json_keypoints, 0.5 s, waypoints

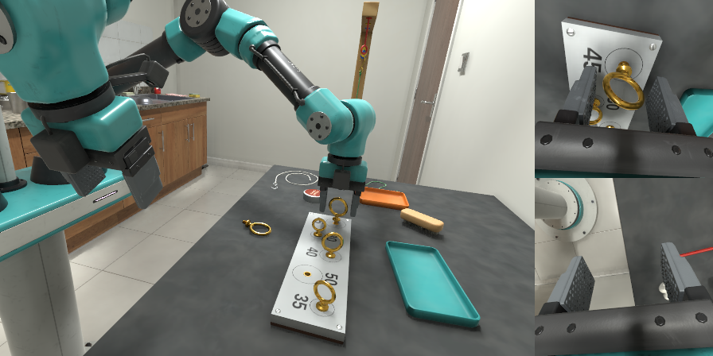R 520 -226 198, 0 39 -92, 100 0 -1, 72. L 771 136 64, 2 2 -100, 100 0 2, 55. Camera 773 -498 331, -24 91 -33, 96 28 6
{"right": {"points": [520.7, -272.7, 308.0, 474.1, -225.4, 197.8, 566.5, -225.8, 197.4]}, "left": {"points": [768.5, 133.8, 184.4, 808.2, 135.9, 65.2, 733.4, 135.6, 63.8]}}

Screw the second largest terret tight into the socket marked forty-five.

{"right": {"points": [519.9, -272.8, 307.5, 474.0, -225.3, 197.1, 566.4, -225.8, 197.2]}, "left": {"points": [769.8, 135.9, 190.8, 792.7, 168.2, 71.5, 749.9, 106.8, 70.2]}}
